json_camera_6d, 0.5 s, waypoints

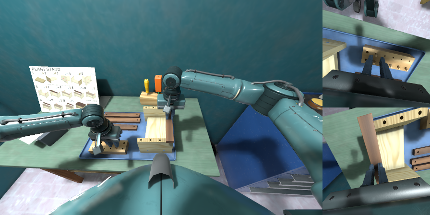R 40 44 517, 0 71 71, -100 -1 1, 12. L -222 173 504, 1 70 71, -100 -2 2, 20. Base. Head 0 45. Camera 562, 0 -71 -71
{"right": {"position": [0.040, 0.044, 0.517], "rotation": [-0.010, 0.705, -0.709, -1.000, -0.006, 0.009], "gripper": 0.012}, "left": {"position": [-0.222, 0.173, 0.504], "rotation": [-0.028, 0.715, -0.699, -1.000, -0.015, 0.024], "gripper": 0.020}, "base": [0.000, 0.000, 0.000], "head": [-0.001, 0.787]}

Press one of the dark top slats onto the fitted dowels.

{"right": {"position": [0.040, 0.064, 0.532], "rotation": [-0.011, 0.706, -0.708, -1.000, -0.006, 0.009], "gripper": 0.012}, "left": {"position": [-0.222, 0.173, 0.504], "rotation": [-0.027, 0.715, -0.699, -1.000, -0.015, 0.024], "gripper": 0.020}, "base": [0.000, 0.000, 0.000], "head": [0.000, 0.787]}
